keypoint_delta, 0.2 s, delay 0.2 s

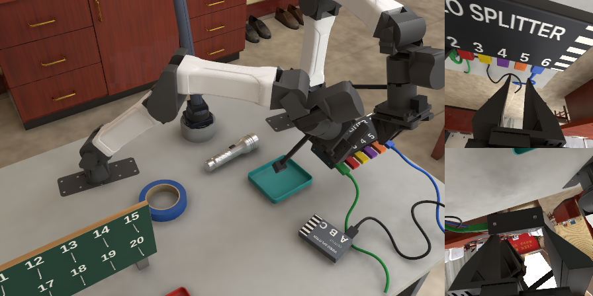R 248 653 723, 59 63 50, -57 -12 82, 70. L 370 637 739, 18 94 -29, 82 2 58, 26. Camera 791, 0 67 74, 100 0 0

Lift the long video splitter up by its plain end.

R501508500494498509505500492 L500500500504500503496500497
